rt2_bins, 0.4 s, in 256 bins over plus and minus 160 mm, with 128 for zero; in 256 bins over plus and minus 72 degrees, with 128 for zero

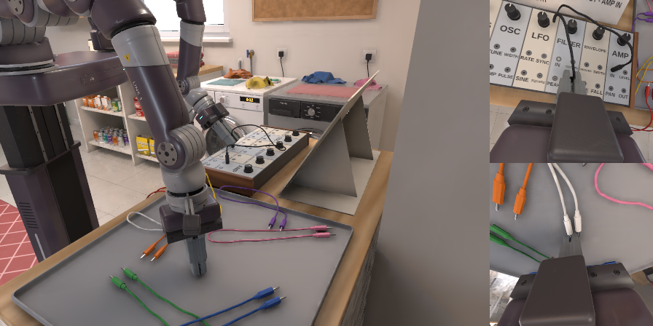R 487 -400 879, 6 -9 -99, 84 55 0, 2. L 458 78 939, 65 -24 -72, -35 -94 0, 9. Base. Camera 655 -826 1286, -16 89 -42, 99 16 -3

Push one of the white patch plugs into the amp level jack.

0 126 131 142 128 128 128 255 127 128 125 128 128 128 255 128 128 128
